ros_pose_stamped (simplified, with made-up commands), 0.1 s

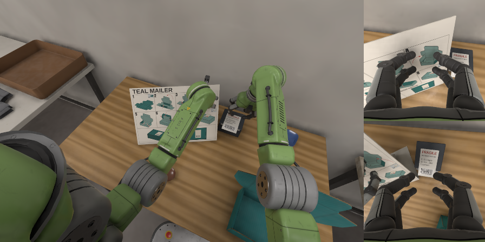R 641 -64 1007, 26 13 -96, 6 -99 -12, 36, tips 19 -26 147, 18 26 147, -18 26 147, -18 -26 147. L 665 100 1004, 67 4 -75, 3 -100 -3, 35, tips 19 26 146, 18 -26 146, -18 -26 146, -18 26 147. Base. Camera 104 24 1587, 57 19 -80, 31 -95 0
right_pose: {position: {x: 0.6408, y: -0.0644, z: 1.0073}, orientation: {x: -0.989, y: -0.021, z: -0.132, w: 0.063}}
right_gripper: {position: 0.0360}
right_thumb: {thumb_x: 0.0189, thumb_y: -0.0261, thumb_z: 0.1472}
right_index: {index_x: 0.0184, index_y: 0.0259, index_z: 0.1465}
right_middle: {middle_x: -0.0184, middle_y: 0.0260, middle_z: 0.1466}
right_ring: {ring_x: -0.0184, ring_y: -0.0258, ring_z: 0.1468}
left_pose: {position: {x: 0.6651, y: 0.1003, z: 1.0036}, orientation: {x: -0.934, y: -0.007, z: -0.356, w: 0.021}}
left_gripper: {position: 0.0352}
left_thumb: {thumb_x: 0.0186, thumb_y: 0.0256, thumb_z: 0.1464}
left_index: {index_x: 0.0184, index_y: -0.0256, index_z: 0.1464}
left_middle: {middle_x: -0.0184, middle_y: -0.0258, middle_z: 0.1464}
left_ring: {ring_x: -0.0184, ring_y: 0.0262, ring_z: 0.1466}
base: {forward: 0.0000, left: 0.0000, turn_left: 0.000}

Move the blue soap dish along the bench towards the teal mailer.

right_pose: {position: {x: 0.6411, y: -0.0649, z: 1.0070}, orientation: {x: -0.989, y: -0.021, z: -0.132, w: 0.063}}
right_gripper: {position: 0.0358}
right_index: {index_x: 0.0184, index_y: 0.0255, index_z: 0.1465}
right_middle: {middle_x: -0.0184, middle_y: 0.0259, middle_z: 0.1462}
right_ring: {ring_x: -0.0184, ring_y: -0.0263, ring_z: 0.1469}
left_pose: {position: {x: 0.6656, y: 0.0999, z: 1.0033}, orientation: {x: -0.934, y: -0.006, z: -0.355, w: 0.021}}
left_gripper: {position: 0.0371}
left_thumb: {thumb_x: 0.0185, thumb_y: 0.0255, thumb_z: 0.1465}
left_index: {index_x: 0.0184, index_y: -0.0278, index_z: 0.1467}
left_middle: {middle_x: -0.0184, middle_y: -0.0260, middle_z: 0.1463}
left_ring: {ring_x: -0.0184, ring_y: 0.0255, ring_z: 0.1467}
base: {forward: 0.0045, left: 0.0034, turn_left: 0.002}
